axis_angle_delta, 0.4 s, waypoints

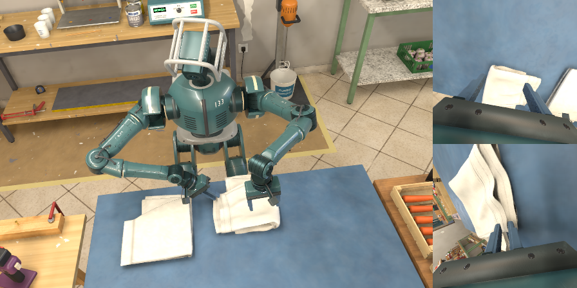R 343 4 39, 9 70 -71, -8 -70 -71, 15. L 545 169 231, 0 8 -100, 1 -100 -8, 81. Base. Camera 1260 2 1289, -70 2 -72, 9 99 -6

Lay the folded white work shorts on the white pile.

right position: -0.1 -2.5 0.5; rotation: -0.80 -0.12 0.59 0.8; gripper: 1.8
left position: 0.0 0.0 0.0
base: 0.0 0.0 0.0
